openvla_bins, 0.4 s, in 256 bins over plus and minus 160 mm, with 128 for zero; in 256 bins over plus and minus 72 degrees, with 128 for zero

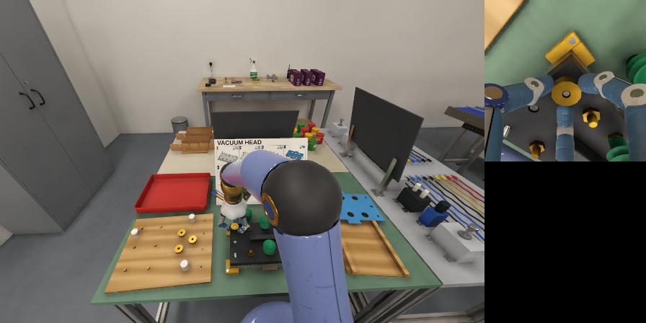R -29 241 691, 0 81 59, 93 -22 31, 28, tips 0 -21 147, 20 12 146, -19 11 147. Base. Head -3 36. Camera 664, 0 -81 -58

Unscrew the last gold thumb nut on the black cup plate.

128 128 128 128 127 127 16 128 134 125 120 123 124 137 123 123 128 128 128 128 128
